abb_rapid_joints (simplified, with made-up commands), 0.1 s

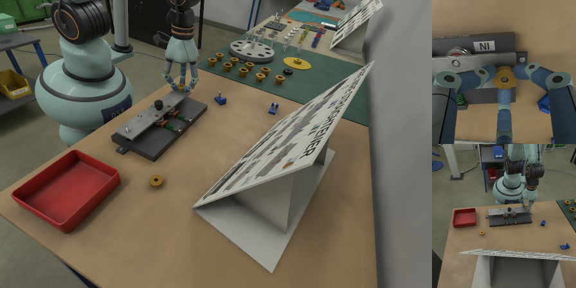R joints -7 -2 131 -2 42 -49, 302 38 67, -1 0 -100, 55 84 -1, 23, tips 0 -19 146, 18 11 146, -16 10 146. Torso joints 224. Base. Camera 650 -495 423, -26 68 -68, 88 45 12
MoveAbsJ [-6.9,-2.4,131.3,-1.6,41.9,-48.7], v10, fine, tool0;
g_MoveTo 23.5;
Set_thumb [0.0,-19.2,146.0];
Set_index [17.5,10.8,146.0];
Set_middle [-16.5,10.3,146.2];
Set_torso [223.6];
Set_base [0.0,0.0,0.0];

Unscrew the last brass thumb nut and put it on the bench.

MoveAbsJ [-6.9,-2.6,131.5,-2.0,41.8,-76.3], v20, fine, tool0;
g_MoveTo 9.1;
Set_thumb [0.0,-6.9,140.2];
Set_index [2.1,0.5,137.4];
Set_middle [0.8,-0.2,136.6];
Set_base [-0.1,-0.1,0.0];
